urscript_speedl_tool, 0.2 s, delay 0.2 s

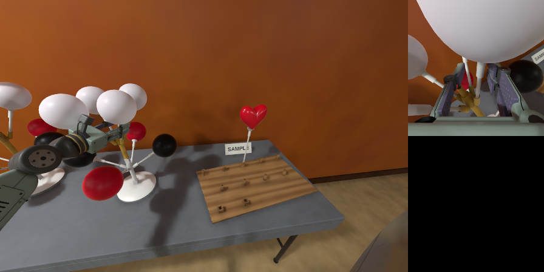R -334 244 481, 26 10 96, 89 35 -28, 42. Base. Camera 639, 0 52 85, 100 0 0

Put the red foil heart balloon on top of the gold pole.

speedl(in_tool([0.000, -0.004, -0.100, 0.00, 0.00, 0.00]), a=5)
rq_move(178)
set_base([0.000, 0.000, 0.00])
